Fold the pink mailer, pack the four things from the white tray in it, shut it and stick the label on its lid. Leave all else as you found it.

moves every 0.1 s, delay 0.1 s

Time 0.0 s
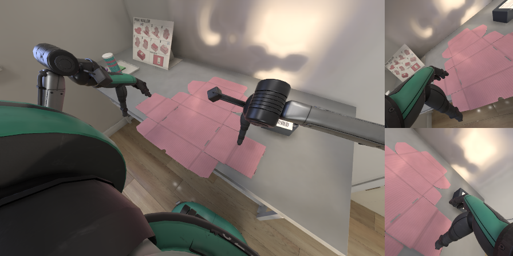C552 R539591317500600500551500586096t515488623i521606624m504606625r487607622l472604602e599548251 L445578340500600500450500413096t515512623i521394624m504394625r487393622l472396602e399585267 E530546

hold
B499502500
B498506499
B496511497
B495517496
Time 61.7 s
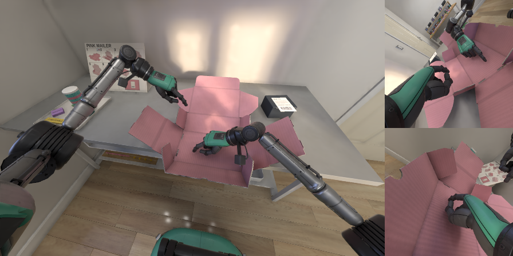C546 R516624326489599504408488538000t533578594i529610622m505540564r491537559l478538554e592590250 L477586366516598514403513520000t533422595i529390621m505460564r490463559l478462555e414565296 E510538

hold
Lt500501501
Lt499511512i498501501m500501508r500501503
Ri499498500 Lt494540529i495503502m500494535r500503521l502505508
Lt490567530i493506504m499469555r498480554l501499534
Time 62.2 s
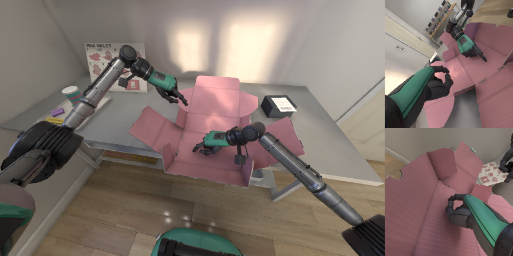C546 R516624326489599504408488538000t533578594i529610622m505540564r491537559l478538554e592590250 L477585366516598514403513520000t533428602i528390622m505462569r490464561l478463555e413565296 E510538

Lt487573517m499435550r497445559l497469552
Ri500497501 Lt487553501i497502501m499441526r498430538l491437540
Ri500496502 Lt491529495m500464505r500454510l494440515
L500500500m500487499r501482499l499464496
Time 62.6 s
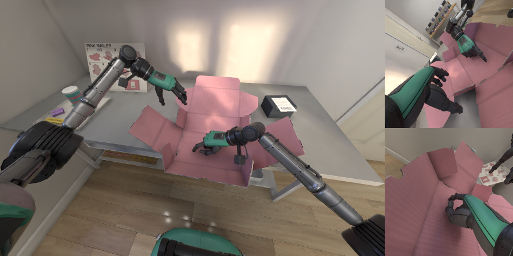C546 R516625326489599504408488538000t533578594i528610621m505540564r491537559l478538554e592590250 L477585366516598514403513520091t518504625i521395624m504401626r487407624l473421610e413565296 E510538

Lr500491498l500485494
Ll500492496
hold
hold
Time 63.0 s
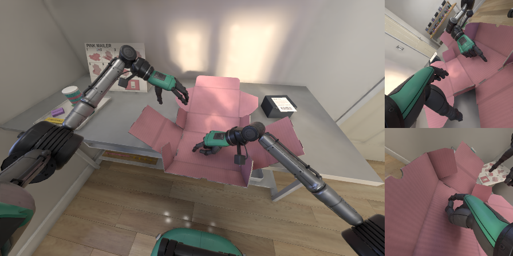C546 R516625326489599504408488538000t533578594i529611621m505540564r491537559l478538554e592590250 L477585366516598514403513520096t515512623i521394624m504394625r488394622l472397603e413565296 E510538

hold
hold
Ri500495502
hold
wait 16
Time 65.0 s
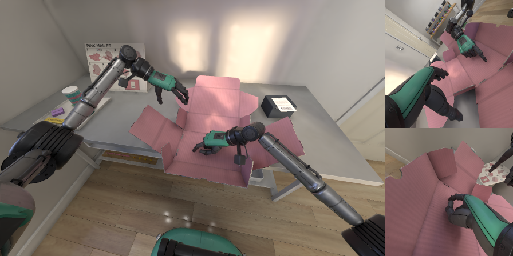C546 R515625326489599504408488538000t533578594i529610621m505540564r491537559l478538554e592590250 L477585366516598514403513520096t515512623i521394624m504394625r488393621l472396602e413565296 E510538

hold
Ri500495501
hold
hold
Ri500495502
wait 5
Ri500496502
hold
Ri499496502
hold
Ri499496501
Ri500496501
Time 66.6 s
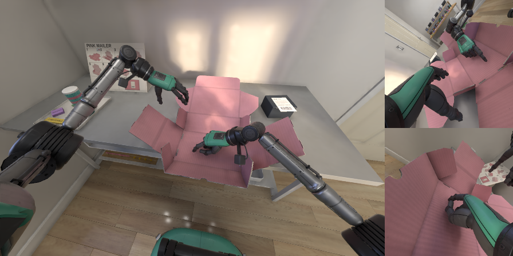C546 R515624326489599504408488538000t533578594i529610622m505540564r491537559l478538554e592590250 L477585366516598514403513520096t515512623i521394624m504394625r488393621l472396602e413565296 E510538

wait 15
Ri499496502
hold
hold
Ri500496501
hold
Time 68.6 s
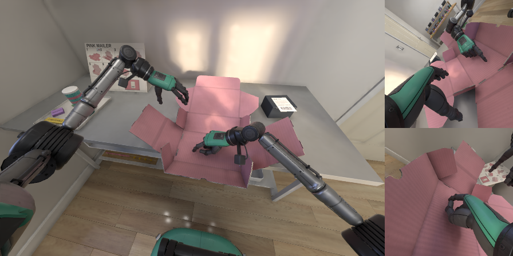C546 R515625326489599504408488538000t533578594i528610621m505540564r491537559l478538554e592590250 L477585366516598514403513520096t515512623i521394624m504394625r488393621l472396602e413565296 E510538

hold
hold
Ri500495501
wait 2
Ri500496502
hold
L501501501t500491502i500507501m500503500r500504500l500502501
L503507502t500485502i500513501m500509500r500510500l500506503
L505513504500501499500t500483501i500515501m500512500r500513500l500508504
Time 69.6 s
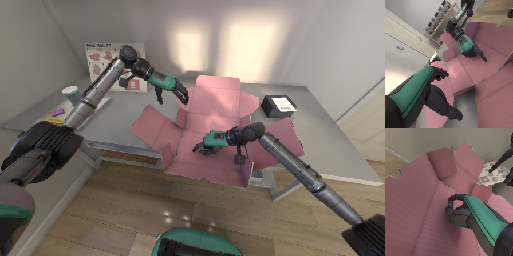C546 R515625326489599504408488538000t533578594i529610621m505540564r491537559l478538554e592590251 L478586367516598514403513520095t515508624i521399625m504396625r488396621l472397603e414565296 E510538

L506516504t500488500i500512500m500512500r500513500
L506516504t500490500i500512500m500512500r500513500l500505502
L506515504500501500500t500488500i500512500m500512500r500512500l501507503
Ri499495502 L506515505t500485500i500512500m500512500r500512500l501512503
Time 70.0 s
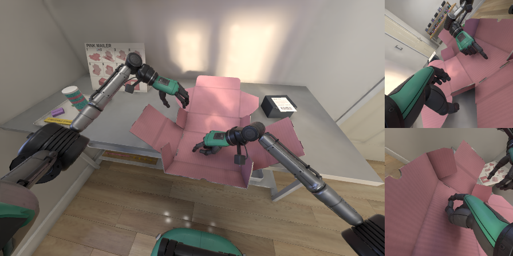C546 R515625326489599504408488538000t533578594i529610621m505540564r491537559l478538554e592590250 L480592368517598514403514521062t515491625i521416625m504412625r488413621l472405607e416567297 E510538

L506514505i500512500m500512500r500512500l500515502
L506513505t500491500i500512500m500512500r500512500l500513500
L505513505t500493500i500505500m500512500r500511500l500510499
L506513505t500498500i500505500m500505500r500505500l500511500
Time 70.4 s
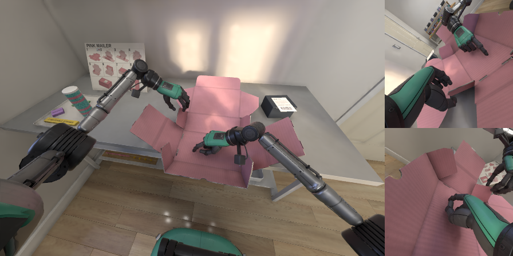C546 R515624326489599504408488538000t533578594i528610621m505540564r491537559l478538554e592590250 L483598370517597514403514522032t515477625i521431626m504427626r488428621l473422609e419568298 E510538

L506513504t500497500m500505500r500504500l500505500
L505512505t500498499i500503499m500501499l500505500
Ri500496502 L506512505t501490498i500506499m500504499
L505512504t500498500i500501500m500501500
